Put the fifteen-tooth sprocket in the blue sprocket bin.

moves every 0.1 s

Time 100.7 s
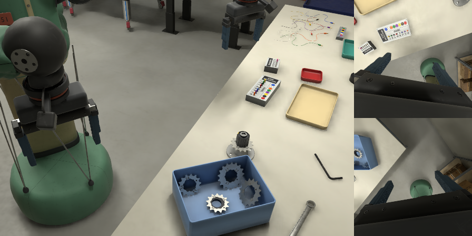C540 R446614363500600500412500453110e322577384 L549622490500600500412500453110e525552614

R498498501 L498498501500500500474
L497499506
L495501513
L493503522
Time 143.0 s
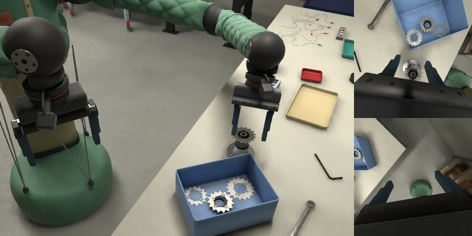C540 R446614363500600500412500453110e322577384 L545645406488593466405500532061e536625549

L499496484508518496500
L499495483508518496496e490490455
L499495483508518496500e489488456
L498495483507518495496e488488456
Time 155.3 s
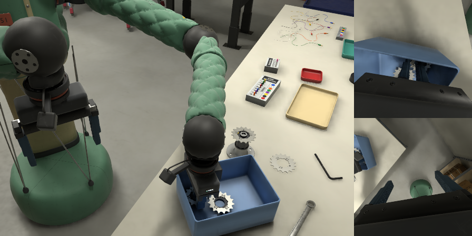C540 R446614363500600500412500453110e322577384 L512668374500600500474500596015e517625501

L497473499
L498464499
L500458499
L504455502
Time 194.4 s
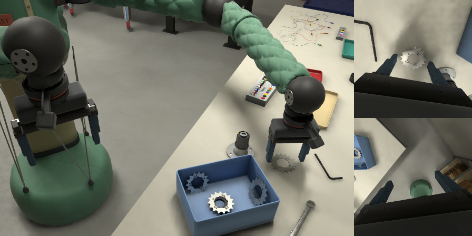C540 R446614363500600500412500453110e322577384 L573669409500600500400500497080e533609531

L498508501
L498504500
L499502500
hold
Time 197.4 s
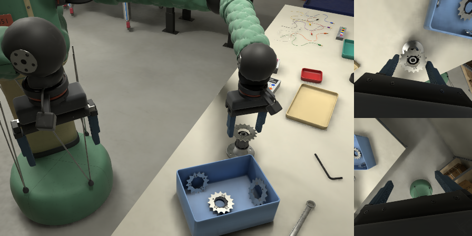C540 R446614363500600500412500453110e322578384 L545653419500600501403500476071e538603546

L499503500
hold
hold
hold
L498500500
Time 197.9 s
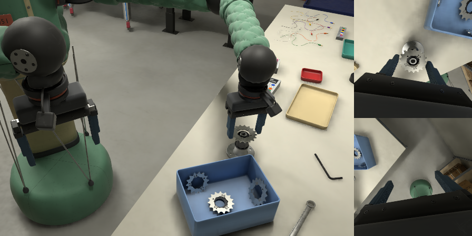C540 R446614363500600500412500453110e322578384 L545653419500600500403500476071e538604546

L499501500
L499501500
L499500500
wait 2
L498500500500500500512
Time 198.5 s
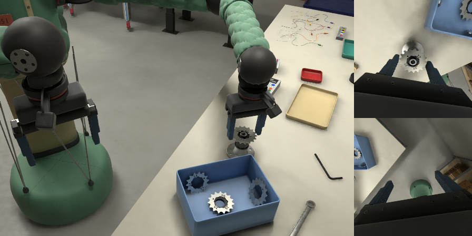C540 R446614363500600500412500453110e322578384 L545654419500600500403500476071e537604546

L498499500
hold
L499497501
L499497501498499499500
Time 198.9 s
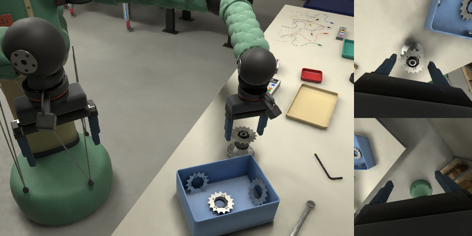C540 R446614363500600500412500453110e322578384 L545654419499600501403500476083e537604546

L499498501495499498500e500502501
L499499500491500498500
L499499500487500497500
L499500500485500496500
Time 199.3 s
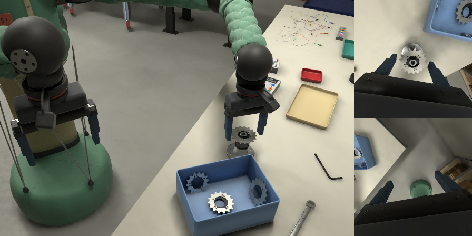C540 R446614363500600500412500453110e322577384 L545654419502599489403500476083e539605552

L499499499482500495500
L499498498481500495500
L499499499481500496500
L499499499481500496500
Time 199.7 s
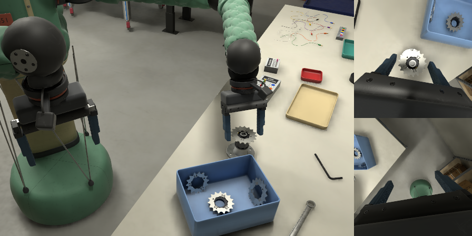C540 R446614363500600500412500453110e321577384 L545655418509593464403500476083e540608565

L499499499481500495500e501506524
L499498499481500495500
L499498499481500495500
L499497499482500496500
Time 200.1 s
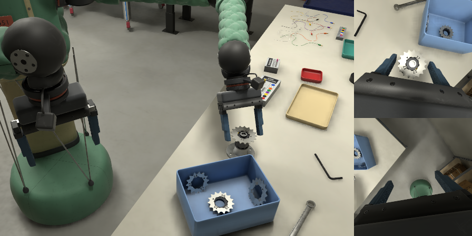C540 R446614363500600500412500453110e322578385 L545655417515580441403500475083e540610577

L499499500481500496500
L499498500483501496500
L498499500485501496500
L498498499488500497500
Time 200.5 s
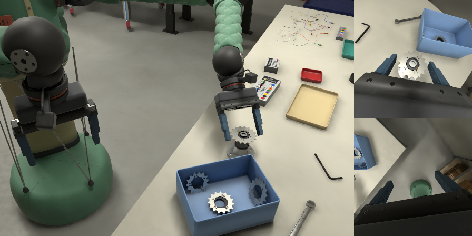C540 R446614364500600500412500453110e322578385 L545655417519563424403500476083e539613586

L498498500491500498500
L498498500495500499500
L499498501498500499500
hold
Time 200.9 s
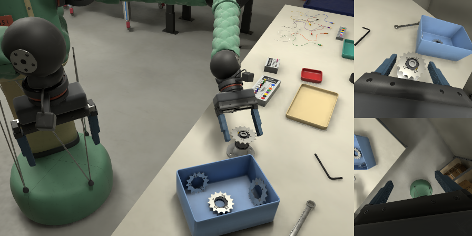C540 R446614363500600500412500453110e322578384 L545655417520556419403500476083e539615588

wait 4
L499499501
hold
hold
L499498500
hold
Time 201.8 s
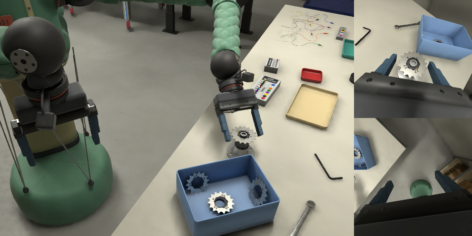C540 R446614363500600500412500453110e322578384 L545655417520556419403500476083e539615588

hold
L499497500501500500500
L499496499501500501492
hold
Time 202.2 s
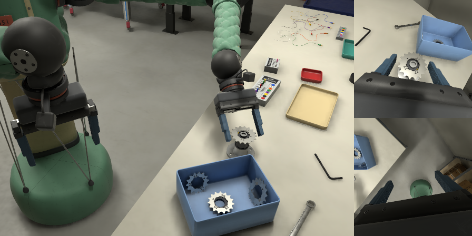C540 R446614363500600500412500453110e322578384 L546655417519556420403499476083e539615588

L498498500501500500500
hold
L498498501500500500492
hold
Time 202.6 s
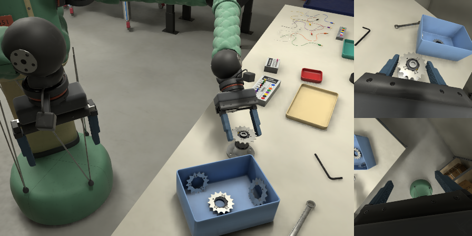C540 R446614363500600500412500453110e322578385 L545655417519557420403499476071e539615587

L499498501500500500492
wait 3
L498493500
L498486500
L498476500
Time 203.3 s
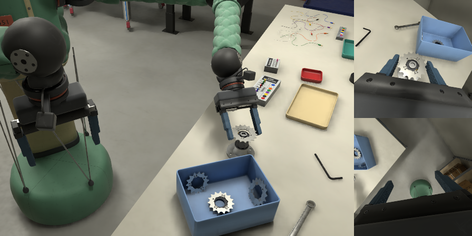C540 R446614363500600500412500453110e322578385 L545653417519557420403499476071e539614587

L498470499501500500500
L497470496507499501500
L495476492513498502500
L493484488518498503500
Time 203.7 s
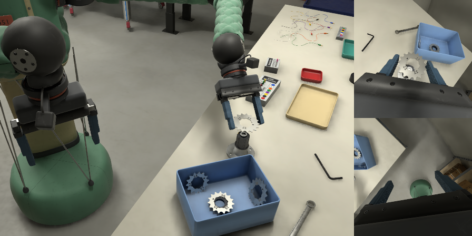C540 R446613364500600500412500453110e322578385 L545642415519564426403500475071e540611582

L493493487519498504500e502489453
L492497487520498504500e500491449
L492496488520498504500e498493447
Re508500501 L491497488520498504500e496492446
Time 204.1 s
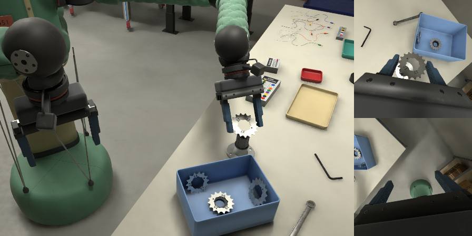C540 R446613363500600500412500453110e322578384 L543641409517583447404502473071e540606565

Re509505501 L492498488519497504500e494491446
L492497487519497504500
L492496487520498504500
L493497488520499504500
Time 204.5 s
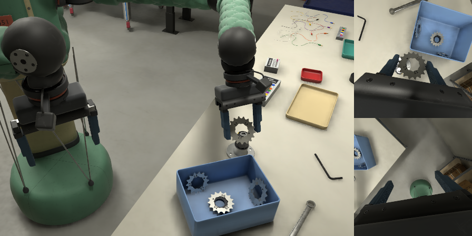C540 R446614363500600500412500453110e322578385 L540641404513595472405504470071e538602546

L492497488520498504500
L492496487520498504500
L491498487519498504500
L491499485519499504500
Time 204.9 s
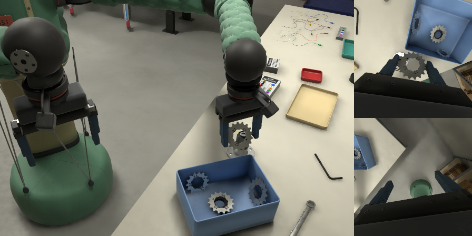C540 R446614363500600500412500453110e322578385 L537640399506600500405506469071e532598526

L491501484519499504500e472495439
L491503484517499503500
L492503486513499502500
L493502490510500502500e476501460
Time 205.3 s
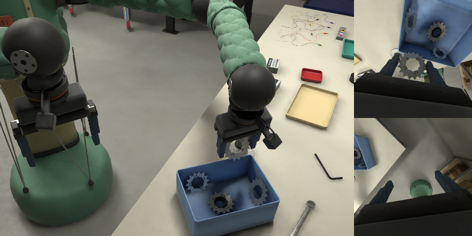C540 R446614363500600500412500453110e322578385 L534642392501597524405508470071e523596506

L495500493506500501500e480496467
L497499497503500500500
hold
hold
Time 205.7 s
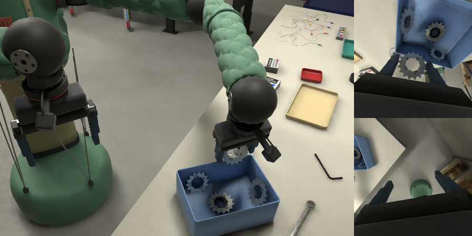C540 R446614363500600500412500453110e322578385 L533643390500596530405509470071e519594501

hold
hold
L498498500
L498501500
